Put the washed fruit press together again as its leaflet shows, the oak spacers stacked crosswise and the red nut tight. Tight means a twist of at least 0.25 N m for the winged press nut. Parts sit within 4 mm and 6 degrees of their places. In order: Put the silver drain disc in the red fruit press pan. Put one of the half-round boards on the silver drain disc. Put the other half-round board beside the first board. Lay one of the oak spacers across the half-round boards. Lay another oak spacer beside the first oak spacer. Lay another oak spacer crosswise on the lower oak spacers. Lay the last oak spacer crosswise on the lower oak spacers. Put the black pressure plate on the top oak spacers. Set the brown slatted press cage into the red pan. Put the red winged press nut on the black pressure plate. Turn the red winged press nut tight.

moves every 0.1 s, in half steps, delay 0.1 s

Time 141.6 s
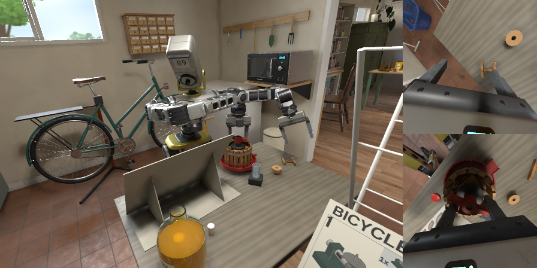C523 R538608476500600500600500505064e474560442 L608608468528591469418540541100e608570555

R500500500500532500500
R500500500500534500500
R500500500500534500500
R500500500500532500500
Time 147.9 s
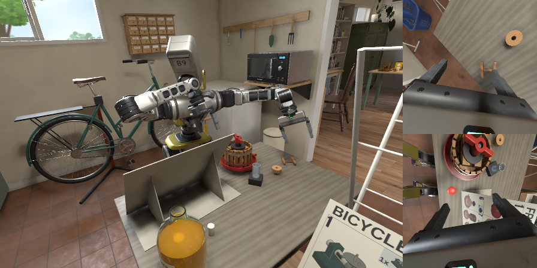C523 R503589467532593483571464439099e429550433 L608608468528591469418540541100e608570555

done
